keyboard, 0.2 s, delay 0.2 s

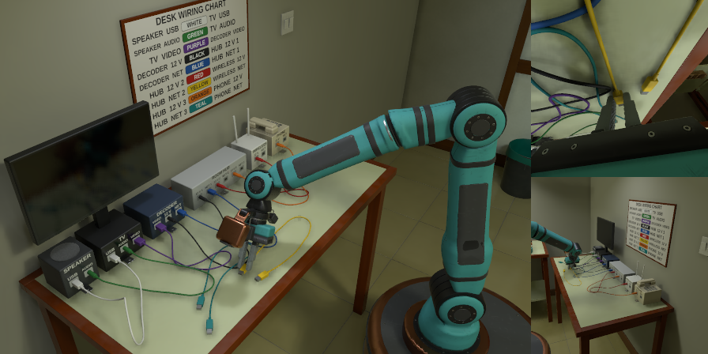R -56 889 942, -22 85 -48, 91 0 -42, 15. Base. Camera 915, 0 54 84, 100 0 0

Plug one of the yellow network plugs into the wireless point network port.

> d8 r37 w25 e7 x15
